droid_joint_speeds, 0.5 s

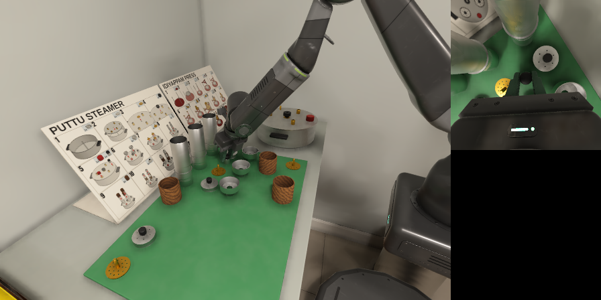R joints -15 55 86 -30 23 57, 675 59 38, 35 -11 -93, -29 -96 0, 24. Torso joints 457. Base. Camera 254 604 468, 53 -68 -50, -80 -59 -4

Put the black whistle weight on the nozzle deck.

[0.15, -0.29, -0.04, 0.40, 0.23, -0.66, 1.00, 0.000, 0.000, 0.000, 0.000]
